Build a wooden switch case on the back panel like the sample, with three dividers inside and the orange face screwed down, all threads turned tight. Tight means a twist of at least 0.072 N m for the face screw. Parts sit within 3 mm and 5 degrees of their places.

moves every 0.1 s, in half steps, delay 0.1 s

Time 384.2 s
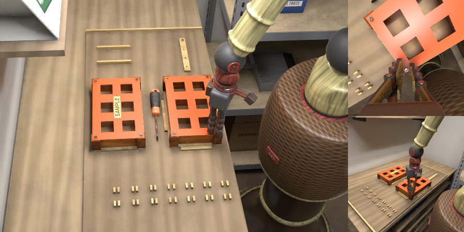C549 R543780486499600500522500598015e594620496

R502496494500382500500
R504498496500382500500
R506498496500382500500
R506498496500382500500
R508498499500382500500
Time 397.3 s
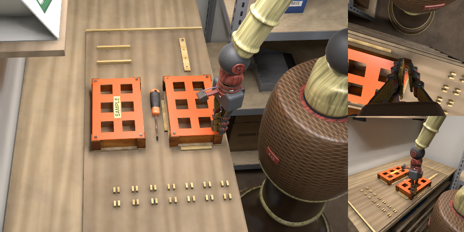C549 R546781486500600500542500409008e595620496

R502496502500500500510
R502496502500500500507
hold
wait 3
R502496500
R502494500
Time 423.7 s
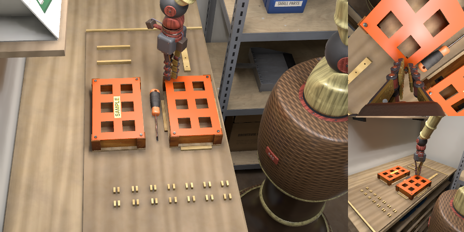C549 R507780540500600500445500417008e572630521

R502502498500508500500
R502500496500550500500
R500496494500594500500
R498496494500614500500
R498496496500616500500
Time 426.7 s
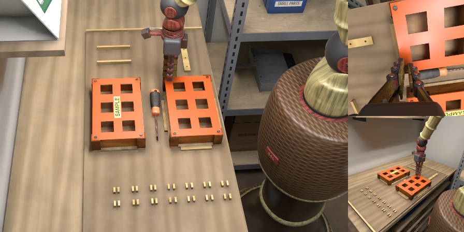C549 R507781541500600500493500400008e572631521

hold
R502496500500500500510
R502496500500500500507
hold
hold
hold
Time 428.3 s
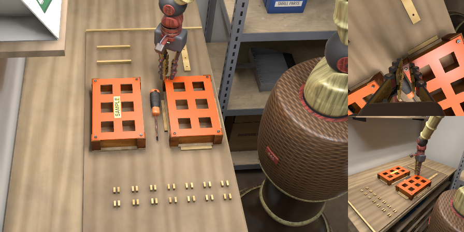C549 R506780542499600500599500484015e571631522

R496496498500382500500
R498496498500382502500
R498496496500382502500
R498496494500382500500
R498496494500382500500
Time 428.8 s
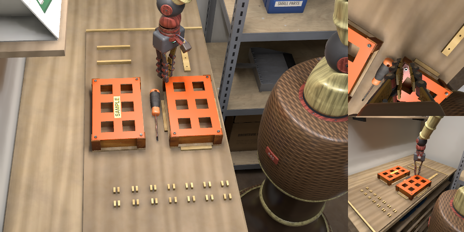C549 R504780542500600499558501581015e570632522

R500498494500382500500
R502498494500382500500
R505496492500382500500
R505496492500382500500
R506496494500382502500
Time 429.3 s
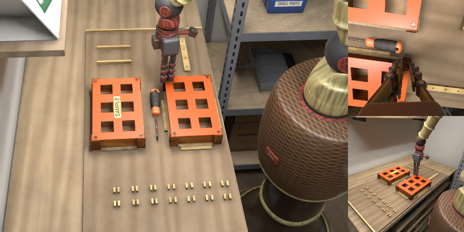C549 R504781540501600500452501588015e570632521

R508496495500382502500
R508496497500382500500
R508496497500382500500
R508498499500382500500
R510498501500382500500
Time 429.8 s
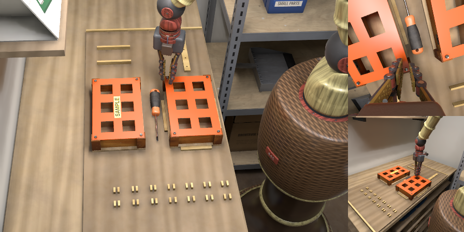C549 R506780539500600500400500496015e571631520

R510496503500382500500
R508496503500382500500
R508498503500390500485
R506498502500432500500
R504496500500476502500
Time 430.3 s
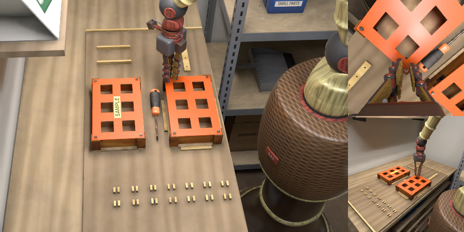C549 R507781540500600500447500415015e572631521

R502496500
R502498500500500500500
hold
hold
hold
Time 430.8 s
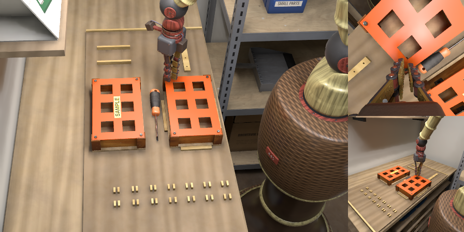C549 R507781540500600500448500415008e572631521

R502498500500508500500
R500498498500550500500
R498498496500594500500
R498498496500614500500
R498496496500618500500
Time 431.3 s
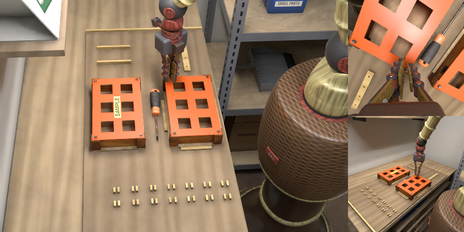C549 R506781539500600500409500458008e571631520

R496496498500618500500
R496496500500618500500
R498496500500618500500
R498496502500618500500
R500498502500618500500
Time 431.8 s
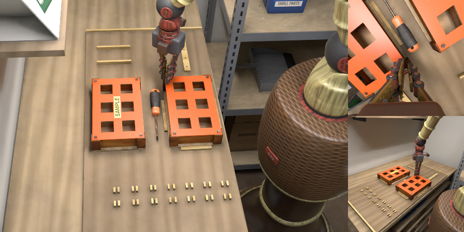C549 R504781540500600500422500563008e570631521

R500498504500618500500
R502498504500618500500
R502498504500618500500
R504498504500618500500
R506498504500618500500
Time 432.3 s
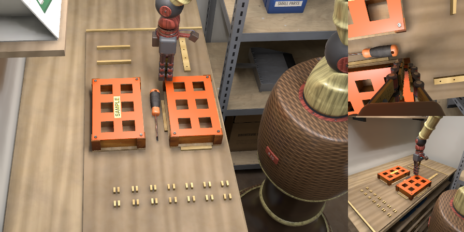C549 R504781541500600499522501597008e570632521

R506498504500618500500
R508498503500618500500
R508498503500618500500
R508498501500618500500
R508498499500618500500
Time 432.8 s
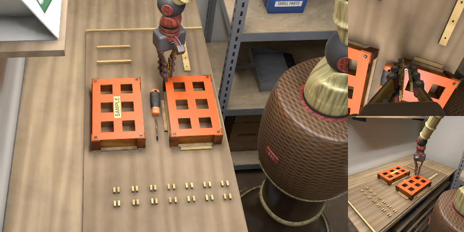C549 R505781543499600500597501523008e571631522

R508498499500618500500
R510498497500618500500
R508498497500618500500
R508498495500618500500
R506498494500618500500
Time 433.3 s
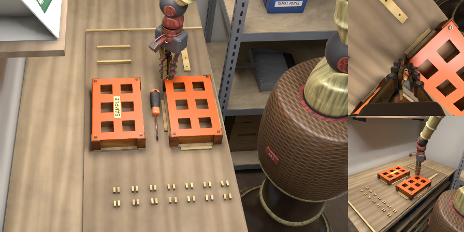C549 R507781542499600500555501416008e572631521

R504498494500618500500
R504498494500610500500
R504498496500568502500
R502498498500524502500
R502498500500504500500
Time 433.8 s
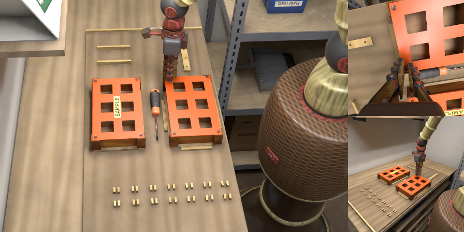C549 R507781541499600500494500400008e572631521

hold
R502498500500500500510
R502498500500500500507
hold
hold
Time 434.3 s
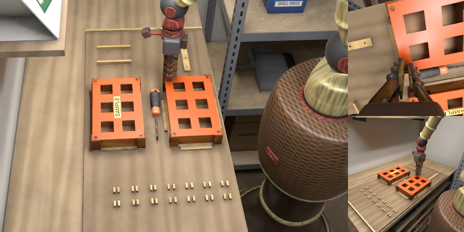C549 R507781541499600500493500400011e572631521

hold
hold
R504494500
R504492500
R504492500500492500500
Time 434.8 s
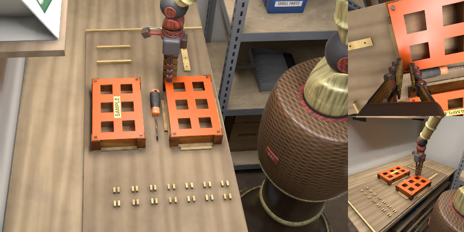C549 R507781541499600500493500400015e572631521

R502494502500450500500
R500494504500406500500
R500496504500386500500
R500496504500384500500
R498496504500382502500
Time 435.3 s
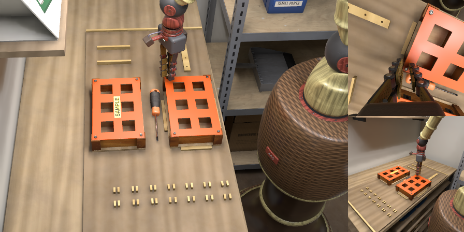C549 R507780542500600500567500426015e572631521

R498496502500382502500
R498496500500382500500
R496498500500382500500
R496498498500382500500
R498498496500382500500
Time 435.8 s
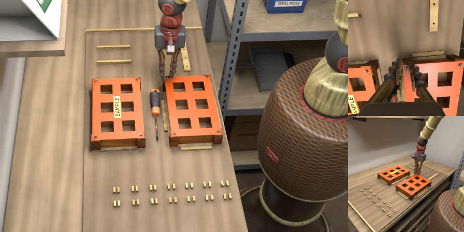C549 R505780542499600499596501528015e571631522

R498496496500382500500
R498496496500382500500
R498496494500382500500
R500496494500382500500
R502496494500382502500
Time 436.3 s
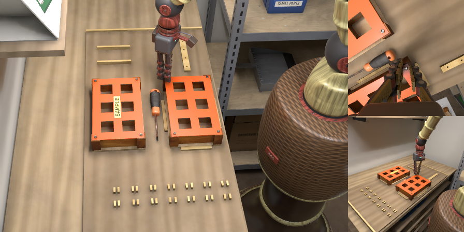C549 R504780541500600499517501599015e570632521

R503496492500382502500
R505496492500382500500
R506496494500382500500
R508496495500382500500
R508496497500382500500
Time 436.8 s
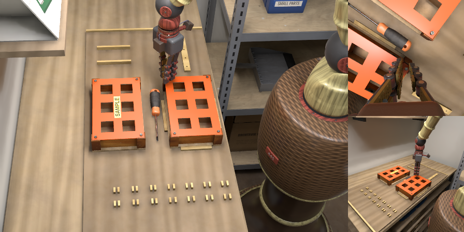C549 R505780540500600500419500559015e571631520

R508496497500382500500
R510498499500382500500
R510498501500382502500
R510498503500382502500
R508496503500382500500
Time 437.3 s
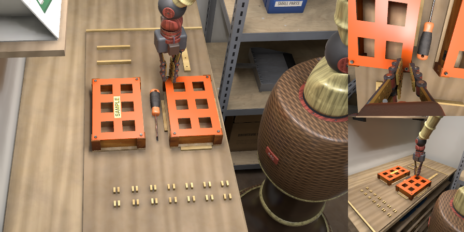C549 R506780540500600500412500453015e572631520

R506496502500390500500
R504500502500432500500
R504502500500476500485
hold
hold
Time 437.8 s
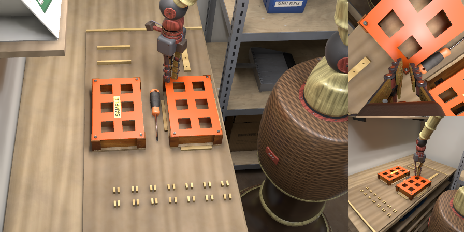C549 R507781540500600500448500415015e572631521

hold
hold
hold
hold
hold
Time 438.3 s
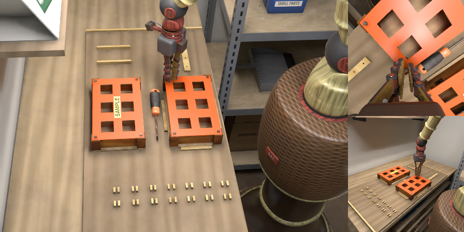C549 R507781540500600500447500415008e572631521

R502496500500508500500
R500496498500550500500
R498496496500594500500
R498496496502614500500
R496496496500618500500
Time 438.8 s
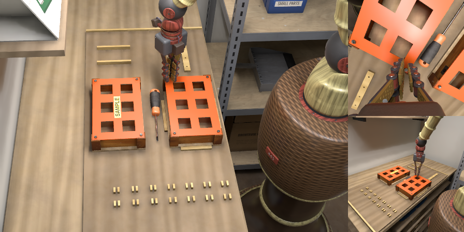C549 R506781539500600500409500458008e571631520

R496496498500618500500
R498496500500618500500
R498496500502618500500
R498496502502618500500
R498496502500618500500
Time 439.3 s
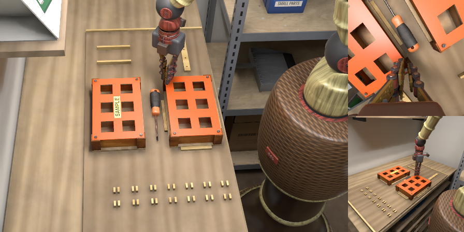C549 R505781540501600500423500563008e570632520

R500496504500618502500
R500496504500618502500
R502496504500618500500
R504496504500618500500
R504496504500618500500
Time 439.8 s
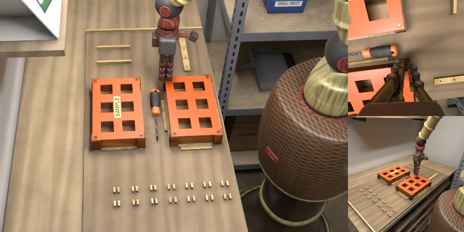C549 R504781541500600499522501597008e570632521

R506496504500618500500
R508496503500618500500
R510496503500618500500
R510496501500618500500
R510496501500618500500
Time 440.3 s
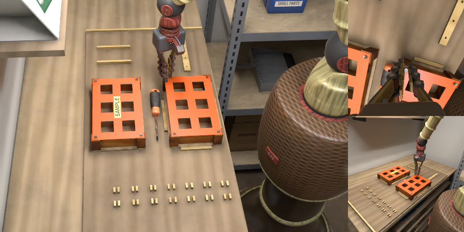C549 R505781543499600499597501523008e571632522

R510496499500618500500
R510496497500618500500
R508496497500618500500
R508496495500618500500
R506496494500618500500
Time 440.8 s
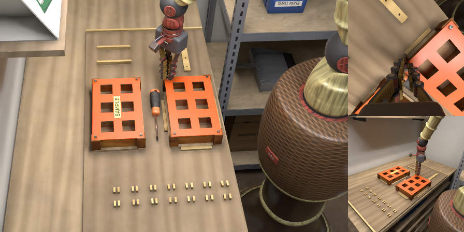C549 R507781542499600500563501423008e572631521

R506496494500618500500
R504496494500610500500
R504496496500568500500
R502496498500524500500
R502496500
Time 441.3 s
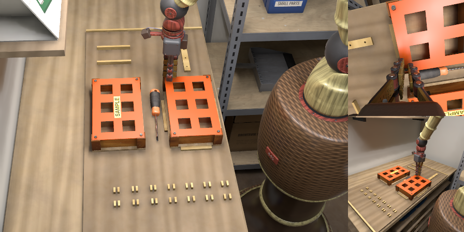C549 R507781541500600501493501400008e572631521

hold
R502496500500500500510
R502496500500500500507
hold
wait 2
R504498500
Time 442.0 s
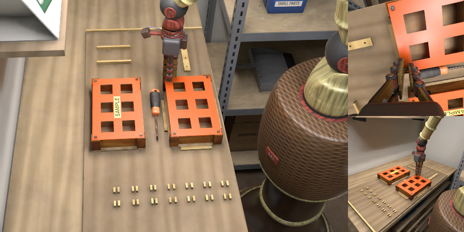C549 R507781541500600501493501400015e572631521

hold
R504494498
R502492498500492502500
R502492502500450502500
R502494504500406500500
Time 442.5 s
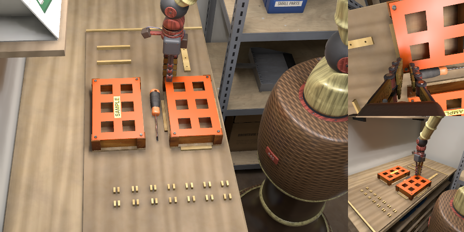C549 R507780541499600501509501400015e573630521

R500496506500386500500
R498498506500382500500
R498498504500382500500
R498496500500382500500
R498496500500382500500
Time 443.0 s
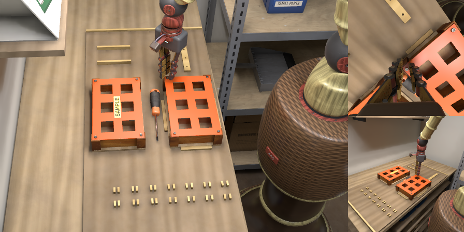C549 R506780542499600500593501463015e572631522

R498496500500382500500
R498496498500382500500
R496498496500382500500
R496498496500382500500
R498496496500382500500
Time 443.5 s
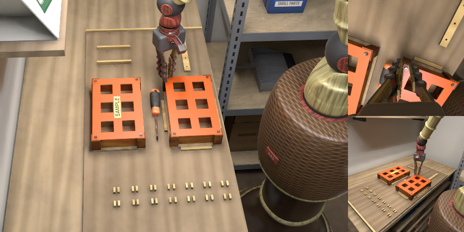C549 R504780542500600499574501567015e571632522

R500494494500382500500
R503496492500380502500
R503496492500380502500
R504496494500382500500
R504498494500382500500
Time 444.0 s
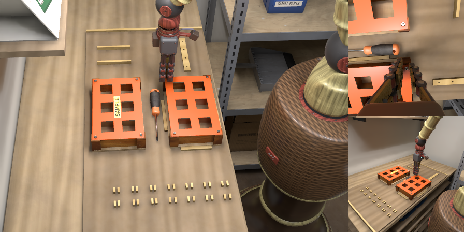C549 R504780540500600499472501596015e571632521

R504498494500382500500
R508496495500382500500
R508496495500382500500
R510496497500382502500
R510496499500382502500
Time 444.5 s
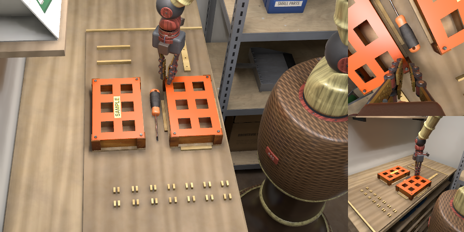C549 R505780539500600500401500517015e571631520

R508496501500382500500
R508498503500382500500
R508498503500382500500
R508498505500390500500
R504498502500432502500
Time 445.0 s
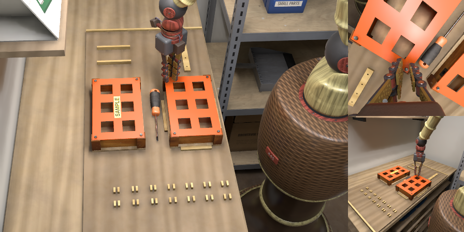C549 R507781540500600500445500417015e572631520

R504500500500476502485
hold
hold
hold
hold
